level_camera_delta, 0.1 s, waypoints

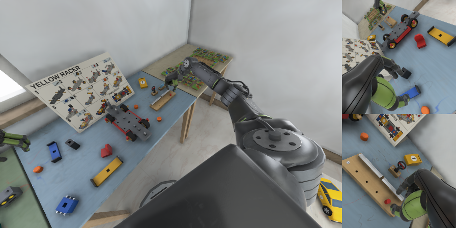R 0 506 619, -1 100 2, -92 -2 39, 13, tips 15 27 124, 15 66 125, 6 43 74, -10 40 66, -22 39 59. L -555 404 144, -1 100 0, -73 -1 -69, 45, tips 15 -17 124, 23 -77 126, 6 -77 125, -10 -40 66, -21 -39 60. Base. Camera 583, 0 78 62, 100 0 0

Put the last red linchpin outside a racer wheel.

R498523500500500500501t500500500i500500500m500500499r500499499l500500500 L500500500500500499499t500500501i500501500m500500500r500500500l501500500 B500501500
